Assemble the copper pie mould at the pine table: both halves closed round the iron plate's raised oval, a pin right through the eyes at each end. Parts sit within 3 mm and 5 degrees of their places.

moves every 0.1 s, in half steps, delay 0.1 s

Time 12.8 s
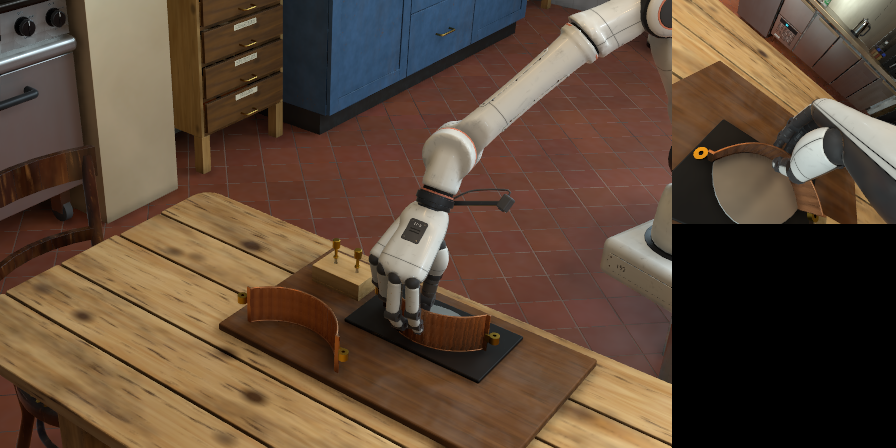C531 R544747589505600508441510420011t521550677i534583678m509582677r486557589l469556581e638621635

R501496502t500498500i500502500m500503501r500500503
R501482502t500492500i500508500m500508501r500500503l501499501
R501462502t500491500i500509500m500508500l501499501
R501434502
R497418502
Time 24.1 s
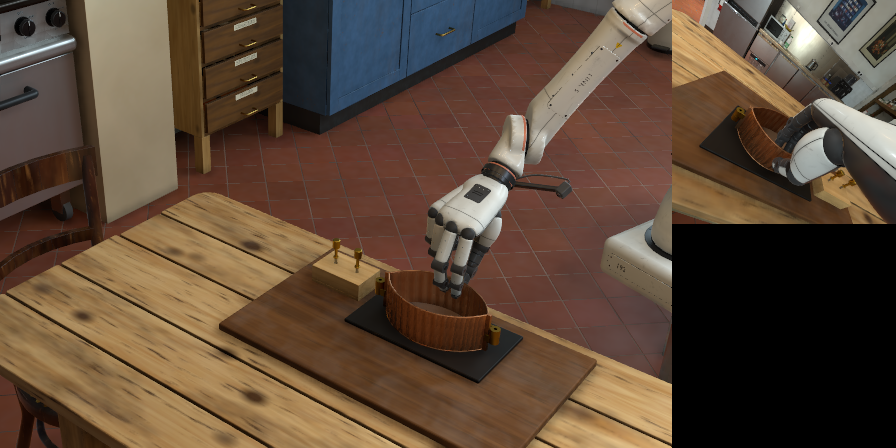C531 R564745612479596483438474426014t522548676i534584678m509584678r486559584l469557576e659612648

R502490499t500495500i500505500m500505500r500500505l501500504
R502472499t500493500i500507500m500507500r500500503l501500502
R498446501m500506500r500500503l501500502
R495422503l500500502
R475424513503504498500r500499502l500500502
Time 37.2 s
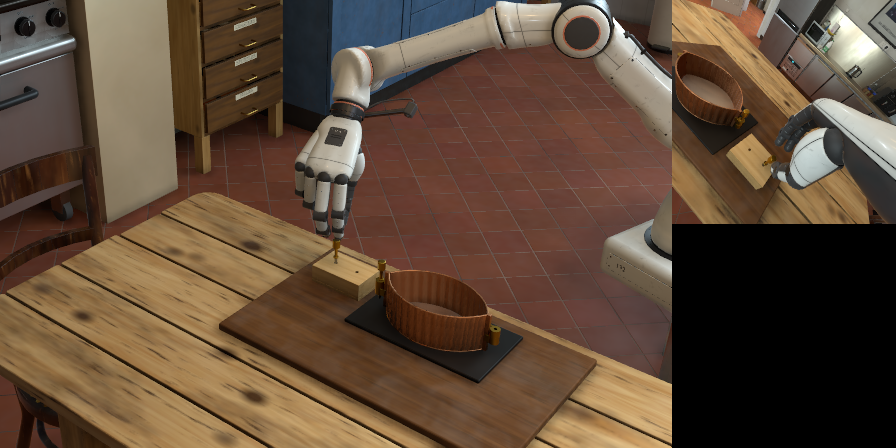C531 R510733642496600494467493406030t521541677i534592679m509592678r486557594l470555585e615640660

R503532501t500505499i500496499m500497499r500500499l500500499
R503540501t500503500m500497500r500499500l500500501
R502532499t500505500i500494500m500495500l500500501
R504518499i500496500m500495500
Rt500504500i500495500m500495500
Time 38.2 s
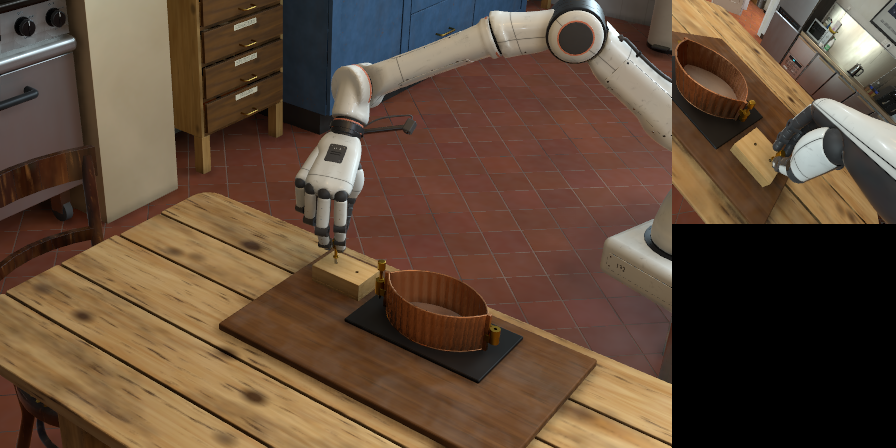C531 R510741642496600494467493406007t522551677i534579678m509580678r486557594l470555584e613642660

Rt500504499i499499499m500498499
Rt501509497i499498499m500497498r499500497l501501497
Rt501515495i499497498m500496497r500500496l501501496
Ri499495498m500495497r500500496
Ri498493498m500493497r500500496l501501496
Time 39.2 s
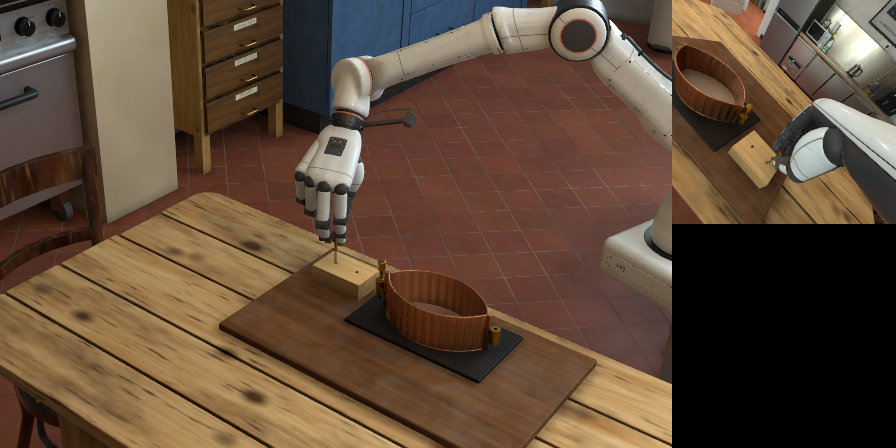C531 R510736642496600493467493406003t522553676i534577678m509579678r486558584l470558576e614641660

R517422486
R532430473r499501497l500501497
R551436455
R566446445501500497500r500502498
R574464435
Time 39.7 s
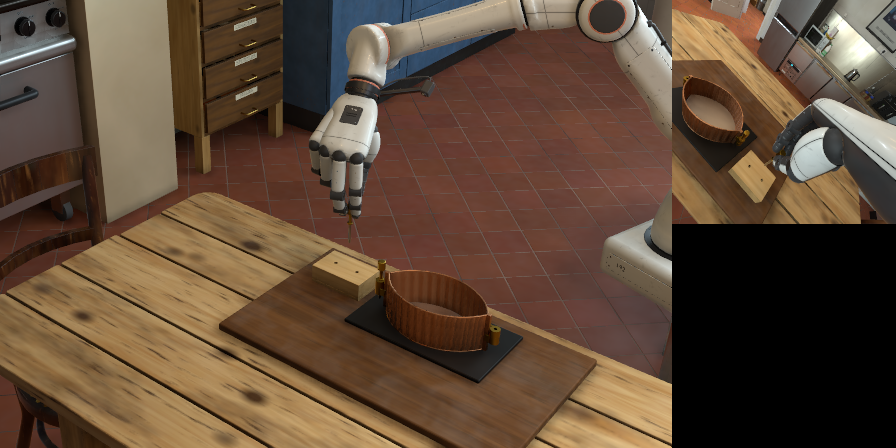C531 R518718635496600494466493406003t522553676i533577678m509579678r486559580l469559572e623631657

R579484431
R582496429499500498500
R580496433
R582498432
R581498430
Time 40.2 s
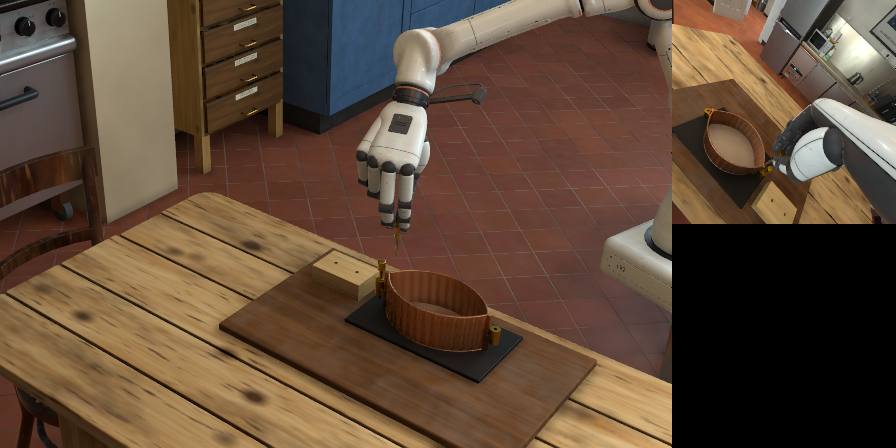C531 R539715617496600494466493406003t522553676i533577678m509579678r486560579l469559572e642618649

R581498430
R579498431
R581498430
R579498431
R581498430
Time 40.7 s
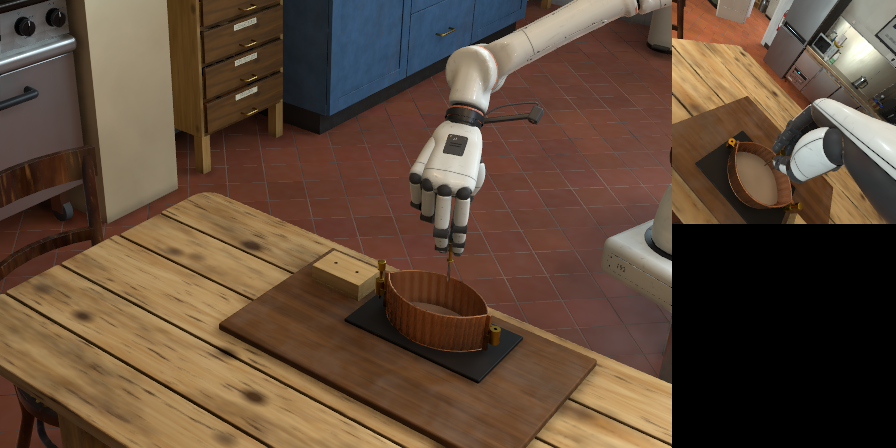C531 R560715597496600494466493406003t522553676i533577678m509579678r486560579l469559572e661611645

R580500433
R570504442
R555510453
R534522469
R520532484
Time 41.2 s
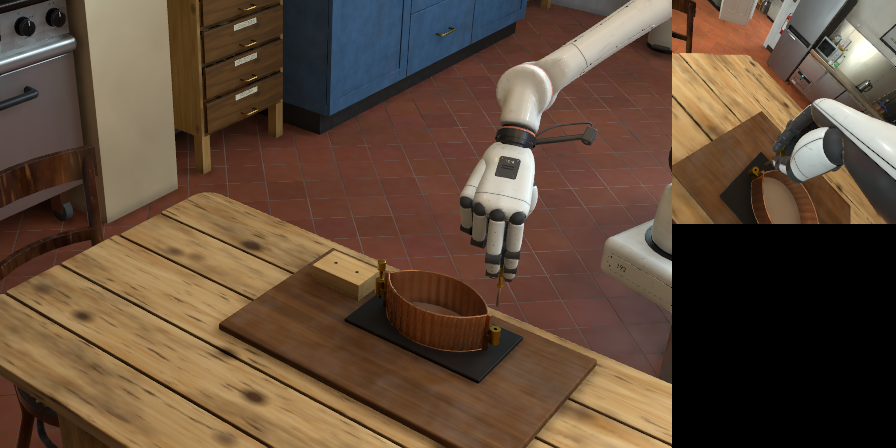C531 R578717582496600494466493406003t522553676i533577678m509579678r486560579l469559572e675609645

R508536494
R503530501
R499516503
hold
hold
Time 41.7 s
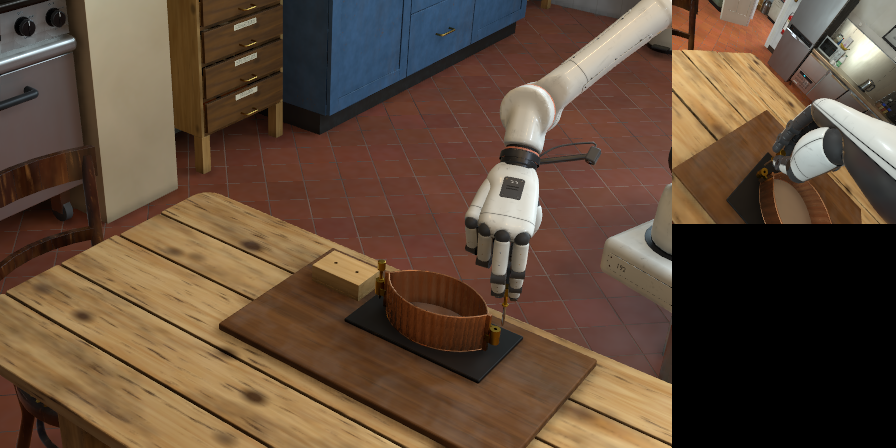C531 R579724580497600493466493406003t522553676i533577678m509579678r486560579l469559572e672610644

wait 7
R501500502
hold
hold
hold
R499500503t500511497m499492496r500501500
R497502507
R496504508498500501500
R496506508
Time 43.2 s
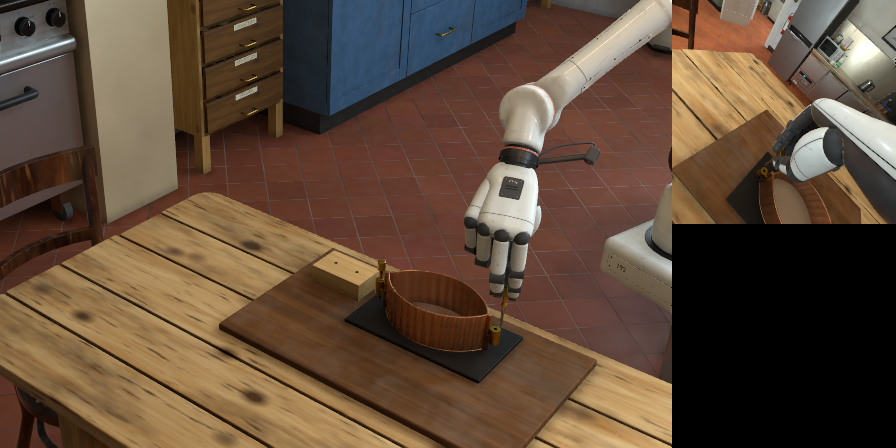C531 R579724581497600493466493406003t522553676i533576678m509578678r486561579l469559572e672610644

R497506509498500501500
R497506509498500501500
R498506508498500501500
R499508506
R499508503
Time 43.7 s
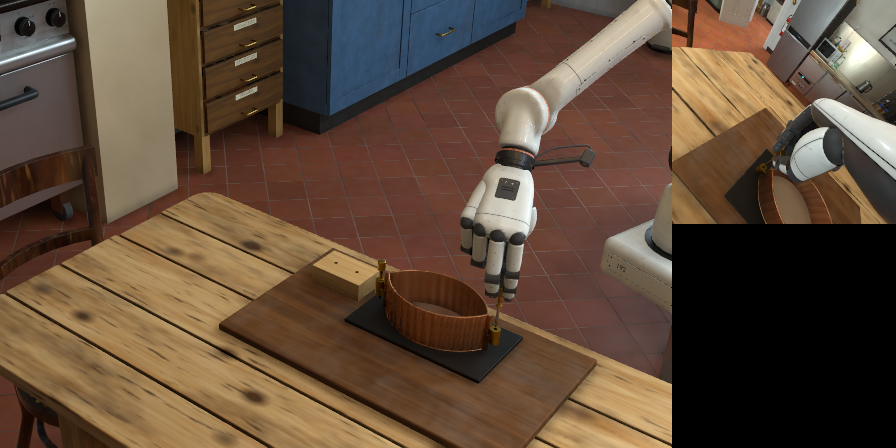C531 R578726583496600492466491406003t522553676i533576678m509578678r486561579l469559572e671610644

R501508502
R501506502
R501504502
R501506502
R501498502m500494497
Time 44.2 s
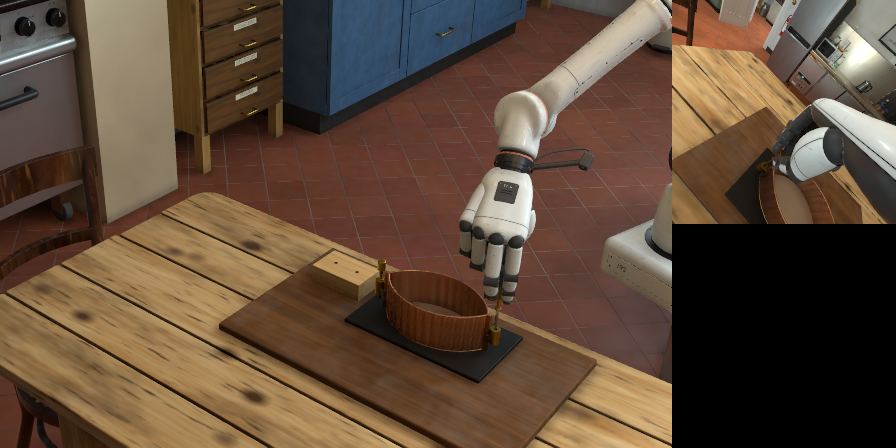C531 R578728583496600491466491406003t522553676i533576678m509578678r486561579l469559572e670610644

hold
R500500500
hold
hold
hold
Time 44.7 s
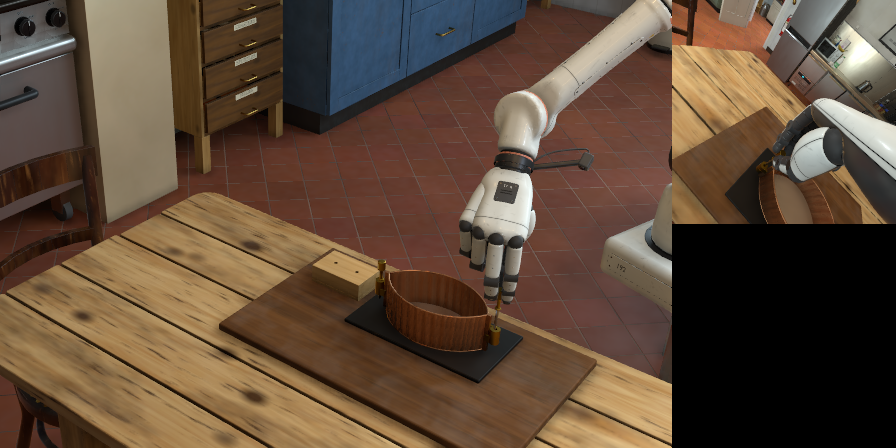C531 R578728583496600492466491406003t522553676i533576678m509578677r486561579l469559572e670610644

R505490497
R509482492
R510480486
R509484484
R506490491
R503496498
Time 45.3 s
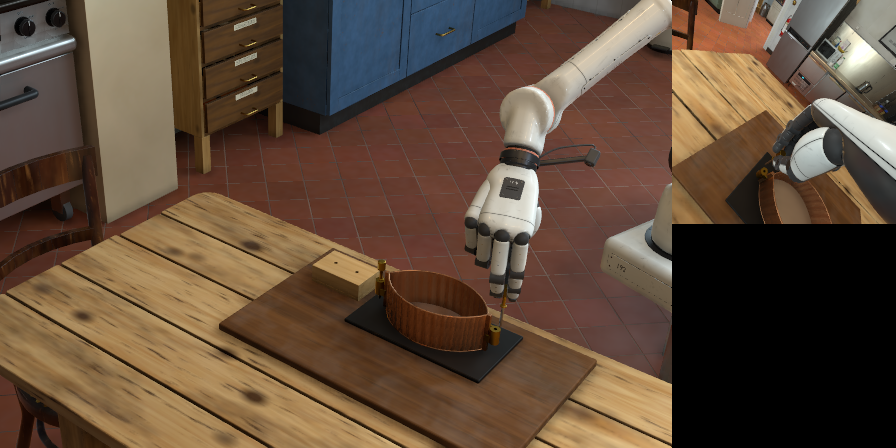C531 R579725580496600492466491406003t522553676i533576678m509578677r486561579l469559572e673610644

hold
hold
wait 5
R499500503
R497502507
R496504508502500499500
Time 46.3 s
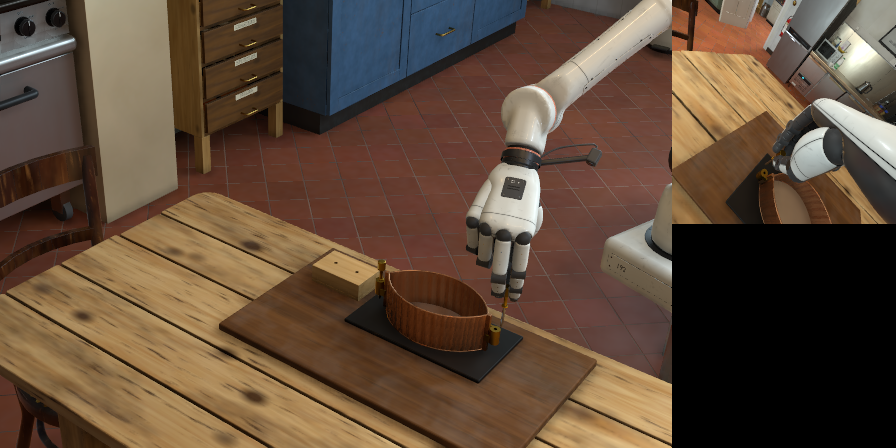C531 R580724580496600492466491406003t522553676i533576678m509578677r486561579l469559572e673610644

R496504508
R496504508502500499500
R494504509503500498500
R496504508
R496506505
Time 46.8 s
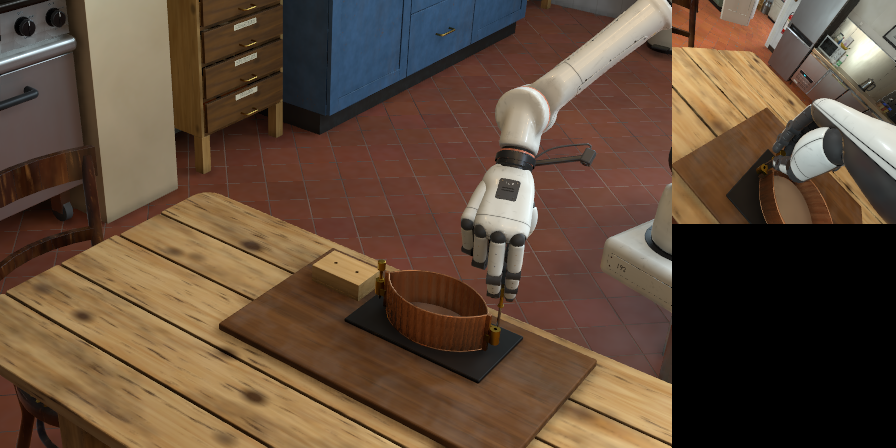C531 R578726582497600494466493406003t521553676i533576678m509578677r486561579l469559572e671610644

R498508504
R499508503
R501506502
R501504502
R501504502
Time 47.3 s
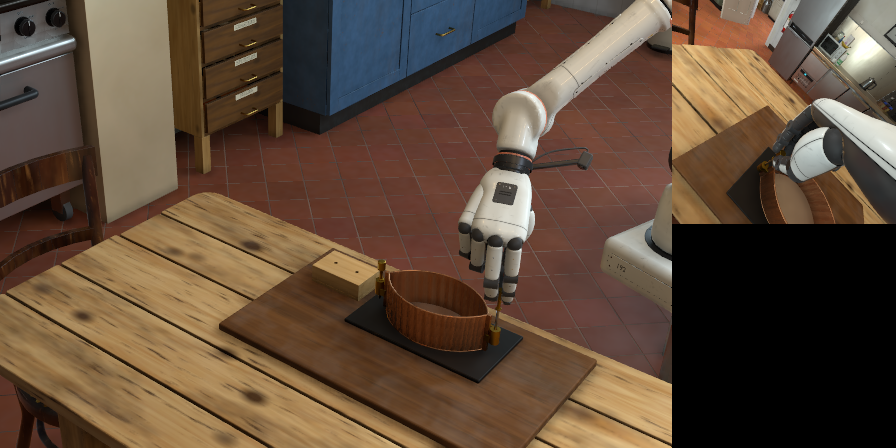C531 R578728583498600494466493406003t521553676i533576678m509578677r486561579l469559572e669610643

R501504502
R500504500
R500506500
R501508502
R501510502
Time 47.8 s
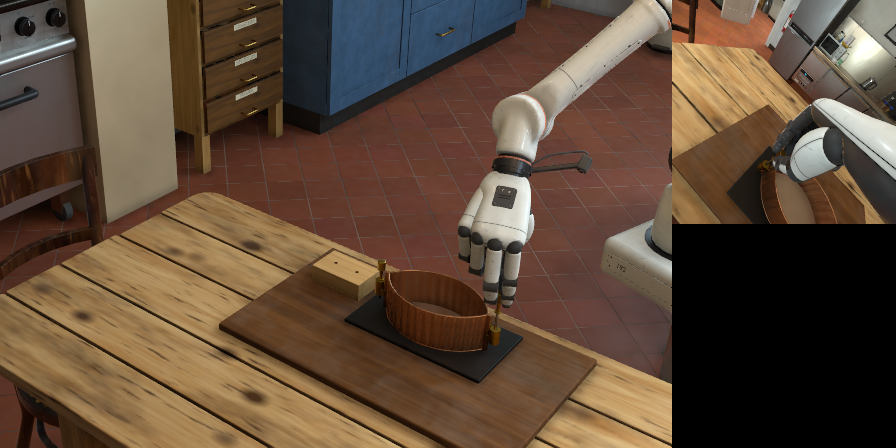C531 R578730583497600494466493406003t521553676i533576678m509578677r486561579l469559572e668610643

R501510502
R503510501
R503510501
R501510502
R501510502
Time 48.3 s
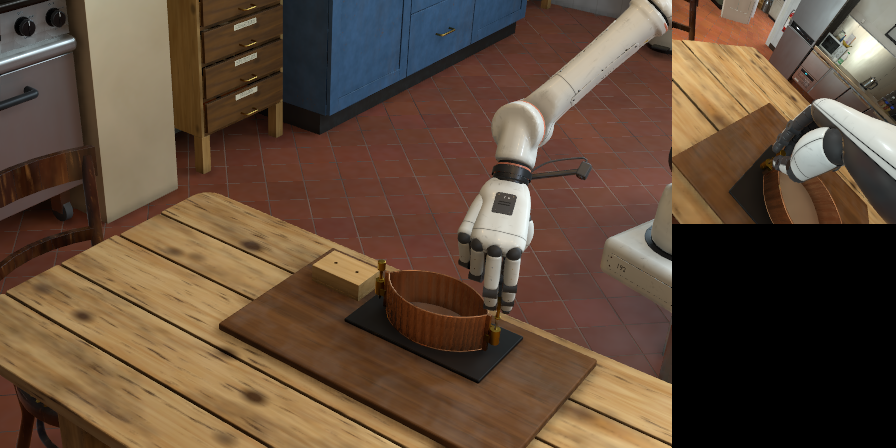C531 R578733583498600494466493406003t522553676i533576678m509578677r486561579l469559572e666610643

R500508500
R500508500
R501510502
R501510502
R501510502t499512497i499495498m499495498
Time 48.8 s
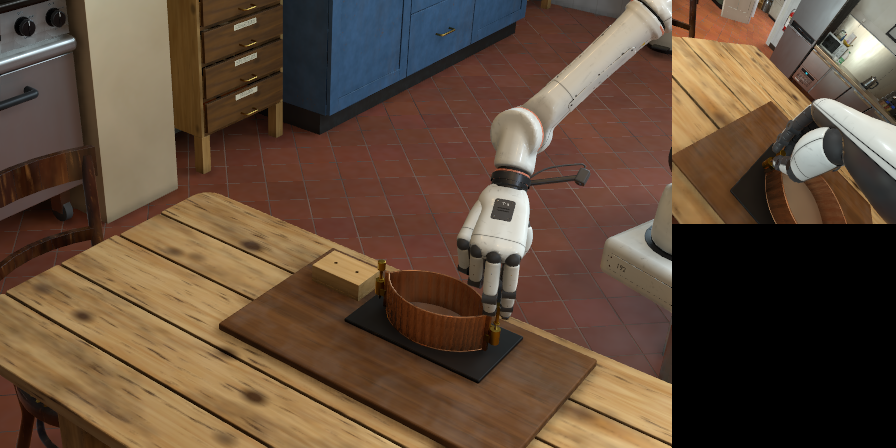C531 R578736583498600494466494406003t522553676i533576678m509578677r486561579l469559572e664611642

R500510500
R500510500
R501506502
R501502502
R500498500
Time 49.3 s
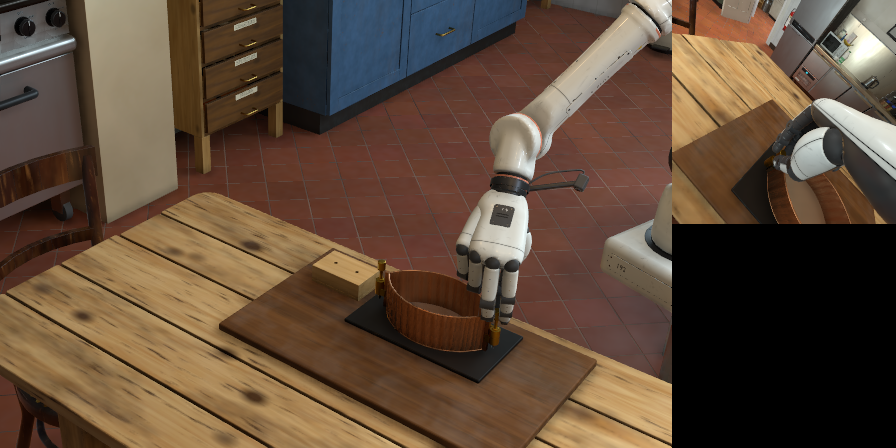C531 R578738583497600494466493406002t521554677i534576678m508579678r486561579l469559572e663611642

hold
hold
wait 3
R501500502t500508497i499497498m500495498
Rt500502499i500499499m500499499
Rt500499500i500501500m500501500
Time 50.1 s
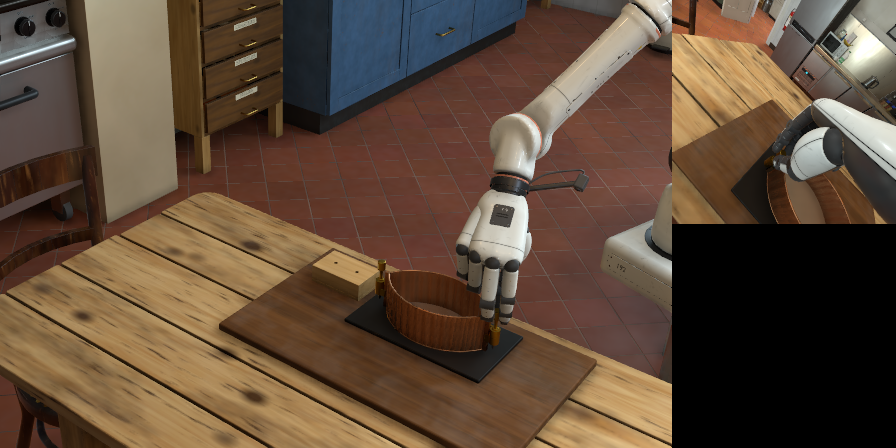C531 R578738583497600494466493406003t521553677i534577678m508579678r486561579l469559572e663611642

Rt500499500m500501500
Rt500498500i500502500m500502500
Rt500498500i500503500m500503500
Rt500495500i500508500m500506500r500499502l500499502
Rt500497500r500498506l500498505
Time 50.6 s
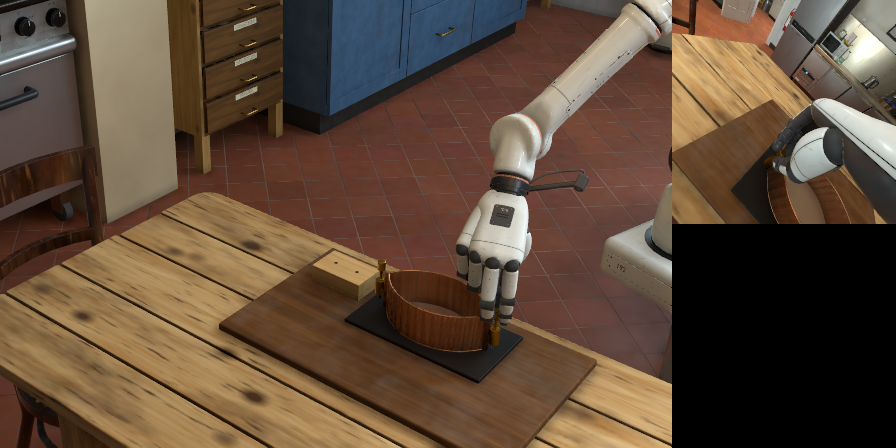C531 R578738583497600494466493406009t521550677i534580678m508583678r486561580l469559572e663611642

Ri500504500m501502500r500498504l501496506
Rt501500500m501499500r500498509l501498507
R503494501t501497500i500503500m501502500
R503482501t501491500i500509500m500508500r500499506l500501504
R501464502t500489500i500511500m500511500r500500503l501500502
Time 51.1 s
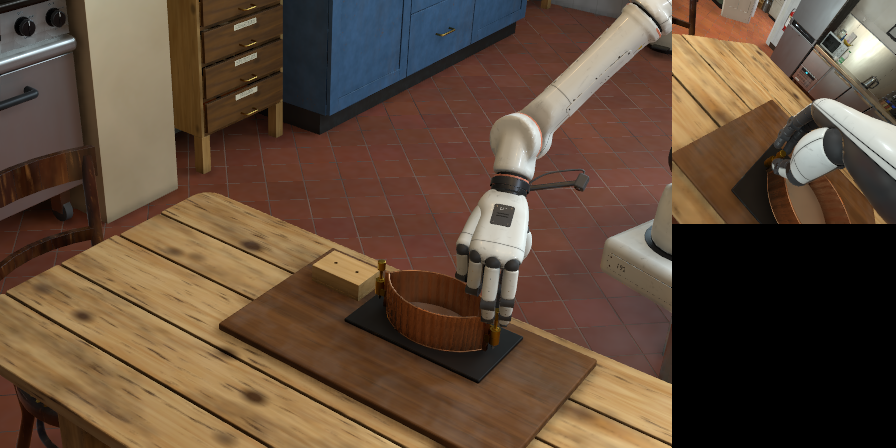C531 R578738583498600494466493406020t521546677i534587678m509587678r486557591l469556581e663611642

R502440503r500500503l501500502
R509426513t500496500
R524426532l500499502
R538436552
R545450559
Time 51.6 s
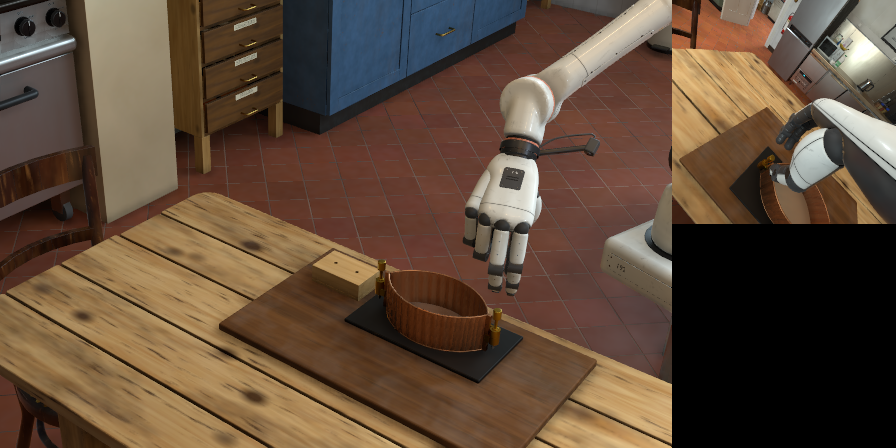C531 R581721587497600493466493406039t521536677i534597678m509597678r486557594l470555584e675609645

R543462555
R532474543
R521486527
R509494513
hold
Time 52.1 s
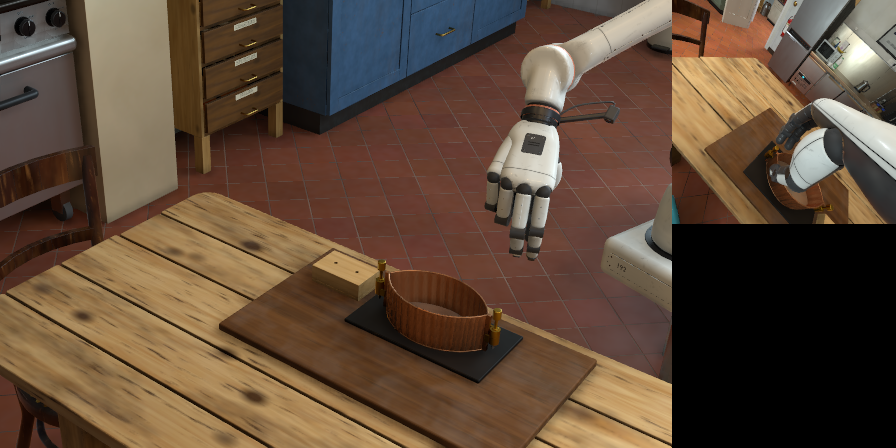C531 R590713599496600493466492406039t521536677i534597678m509597678r486557594l470555585e692610648

hold
hold
hold
hold
hold
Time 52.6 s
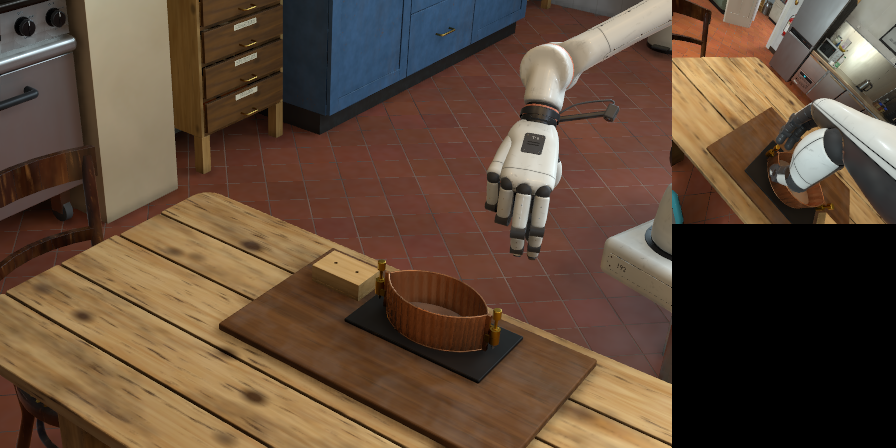C531 R590713599497600494466493406039t521536677i534597678m509597678r486557594l470555585e691610648

hold
hold
hold
hold
hold
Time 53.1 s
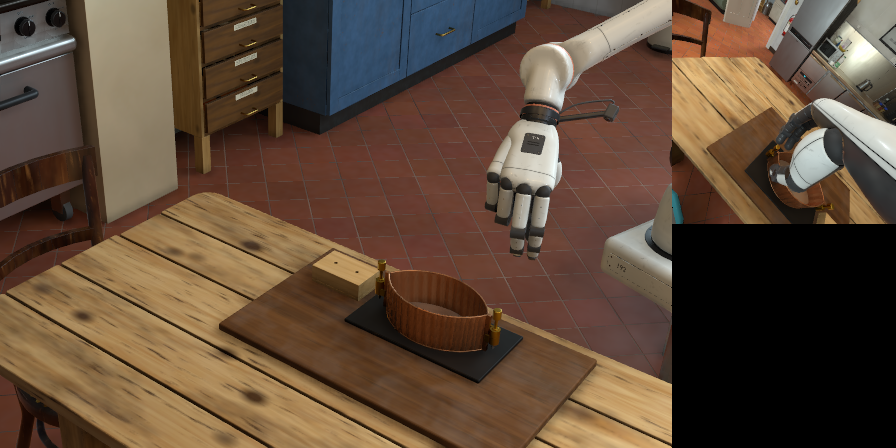C531 R590713599497600494466493406039t521536677i534597678m509597678r486557594l470555585e691610648

done
